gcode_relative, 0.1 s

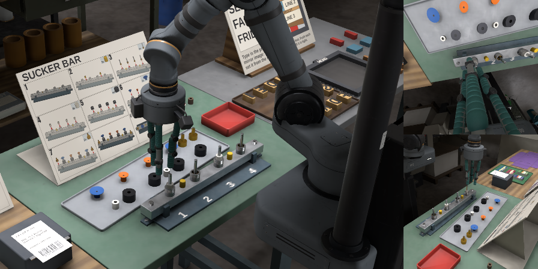R 456 126 135, 0 0 -100, 54 -84 0, 31. Camera -469 1064 1046, 55 -64 -53, -74 -67 5

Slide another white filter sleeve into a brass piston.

G91 G1 X14.2 Y15.7 Z-3.3 A0.0 B0.0 C0.0 S30.4
